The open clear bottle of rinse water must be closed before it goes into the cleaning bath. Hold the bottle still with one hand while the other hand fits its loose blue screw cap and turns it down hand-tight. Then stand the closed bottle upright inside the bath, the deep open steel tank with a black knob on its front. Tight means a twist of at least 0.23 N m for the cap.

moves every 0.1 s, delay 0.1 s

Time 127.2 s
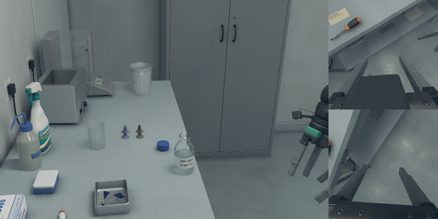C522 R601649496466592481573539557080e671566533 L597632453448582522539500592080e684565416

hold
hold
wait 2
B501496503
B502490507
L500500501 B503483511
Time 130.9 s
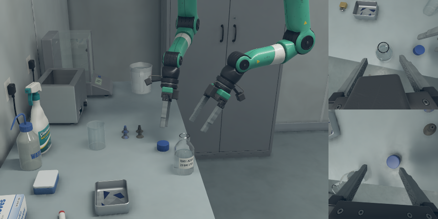C522 R500649577489592463512539591080e524566652 L528632544447582479463500593080e616565578

hold
hold
hold
hold
R500509501503502498486 L496507498498500504500
R500519502506505497500 L492515497497500508500
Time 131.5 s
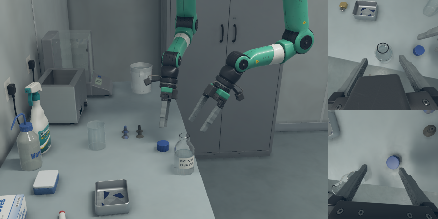C522 R500649577489592463512539591080e523566653 L528632544447582479463500593080e615565578

R500530502509508495500 L489522496495500512500
R500536503511510494500 L488524496495500514500
R500538503512510493500 L488525496494500515500
R501536503512509493500 L487526495494500515500
R501529502512507494500 L487526495495500513500
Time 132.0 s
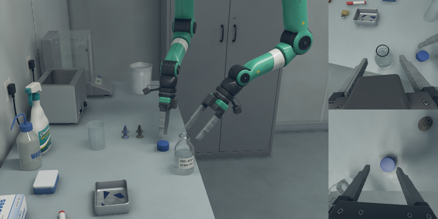C522 R499660578491596474523527593066e520568643 L524640542436573474463500593080e613566578

R500521501512504495500 L487526495496501511500
R500516501512502496500 L487525496497501509500
R500513501511500496500 L488524496497500509500
R500511500510500497500 L489522496497500508500
R500510500509500497500 L491520497497500507500
